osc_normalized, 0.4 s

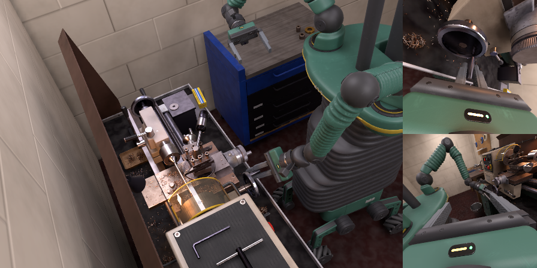R 367 -216 1140, 4 98 -19, 99 -6 -9, 110. L 550 133 904, 68 -44 -59, 7 -76 64, 17. Base. Camera 853 905 2068, -13 -66 -74, -93 34 -14

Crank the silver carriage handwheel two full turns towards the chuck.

[-0.002, -0.011, -0.001, 0.000, 0.000, 0.000, -1.00, -0.024, 0.226, 0.271, 0.000, 0.000, 0.000, 1.00, 0.001, -0.003, 0.000]
